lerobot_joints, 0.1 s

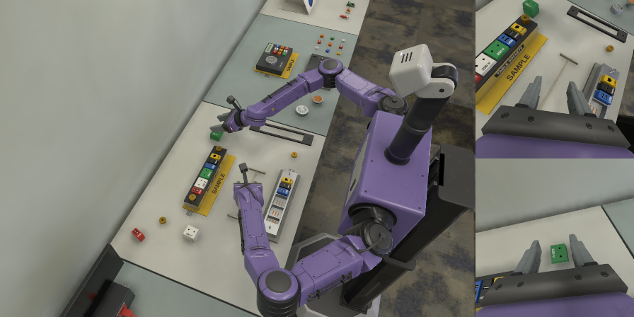R joints 83 41 82 95 11 66 62, 686 -174 92, 81 -4 -59, -4 -100 0, 57. L joints 110 56 56 123 90 30 -18, 464 69 101, 25 -64 -72, -93 -36 0, 50. Torso joints 745. Base. Camera 255 712 1178, 21 -56 -80, -93 -36 1
{"right_j1.pos": 83.1, "right_j2.pos": 41.3, "right_j3.pos": 81.9, "right_j4.pos": 94.9, "right_j5.pos": 10.8, "right_j6.pos": 66.4, "right_j7.pos": 61.9, "right_grip.pos": 60, "left_j1.pos": 110.3, "left_j2.pos": 55.8, "left_j3.pos": 55.8, "left_j4.pos": 123.3, "left_j5.pos": 90.0, "left_j6.pos": 30.1, "left_j7.pos": -17.6, "left_grip.pos": 54, "t1.pos": 745.3, "forward.pos": 0.0, "left.pos": 0.0, "turn_left.pos": 0.0}

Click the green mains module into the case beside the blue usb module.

{"right_j1.pos": 82.1, "right_j2.pos": 40.1, "right_j3.pos": 81.9, "right_j4.pos": 92.6, "right_j5.pos": 10.0, "right_j6.pos": 65.2, "right_j7.pos": 63.1, "right_grip.pos": 60, "left_j1.pos": 108.3, "left_j2.pos": 60.2, "left_j3.pos": 56.2, "left_j4.pos": 115.3, "left_j5.pos": 93.4, "left_j6.pos": 28.1, "left_j7.pos": -20.3, "left_grip.pos": 54, "t1.pos": 745.3, "forward.pos": 0.0, "left.pos": 0.0, "turn_left.pos": 0.0}
